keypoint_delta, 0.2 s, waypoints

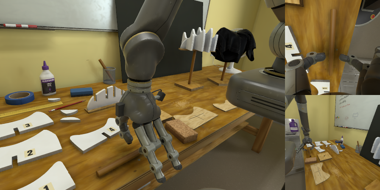R 0 321 399, 0 100 0, 66 0 -75, 38, tips 0 -32 158, 30 125 157, 0 29 160, -30 125 156. Camera 359, 2 37 93, 100 -6 0

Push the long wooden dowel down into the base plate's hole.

R499522499504500496495500506t500502499i500499500m500498499r500499501
